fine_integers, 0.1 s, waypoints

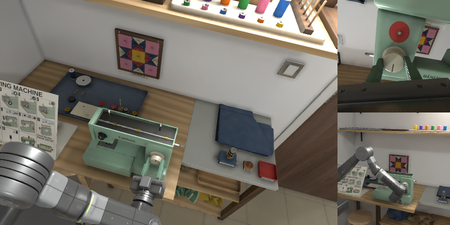R 335 -579 178, 100 -1 1, 1 96 -27, 44. Base. Camera -12 -622 892, 64 5 -77, 22 -97 12
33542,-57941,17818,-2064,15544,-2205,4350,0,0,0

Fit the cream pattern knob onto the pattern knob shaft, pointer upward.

33800,-57935,17861,-1978,15646,-2101,3375,9,-1,6
